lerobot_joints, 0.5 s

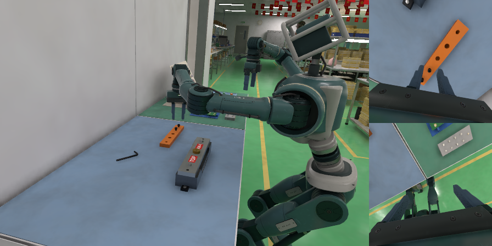R joints 128 50 -92 121 -54 101 -106, 317 -179 227, 0 0 -100, 0 -100 0, 110. L joints 92 26 -80 75 -91 102 -4, 543 138 96, -1 1 -100, 80 60 0, 34. Torso joints 261. Base. Camera -30 1109 458, 46 -83 -33, -86 -50 5
{"right_j1.pos": 128.4, "right_j2.pos": 50.2, "right_j3.pos": -91.9, "right_j4.pos": 120.8, "right_j5.pos": -54.5, "right_j6.pos": 100.6, "right_j7.pos": -106.5, "right_grip.pos": 100, "left_j1.pos": 91.7, "left_j2.pos": 25.8, "left_j3.pos": -79.9, "left_j4.pos": 75.0, "left_j5.pos": -91.3, "left_j6.pos": 101.7, "left_j7.pos": -3.8, "left_grip.pos": 30, "t1.pos": 261.3, "forward.pos": 0.0, "left.pos": 0.0, "turn_left.pos": 0.0}

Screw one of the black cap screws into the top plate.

{"right_j1.pos": 128.4, "right_j2.pos": 50.2, "right_j3.pos": -91.9, "right_j4.pos": 120.8, "right_j5.pos": -54.4, "right_j6.pos": 100.6, "right_j7.pos": -106.5, "right_grip.pos": 100, "left_j1.pos": 88.9, "left_j2.pos": 20.5, "left_j3.pos": -81.6, "left_j4.pos": 67.6, "left_j5.pos": -94.3, "left_j6.pos": 97.2, "left_j7.pos": 2.7, "left_grip.pos": 30, "t1.pos": 261.3, "forward.pos": 0.1, "left.pos": 0.0, "turn_left.pos": 0.0}
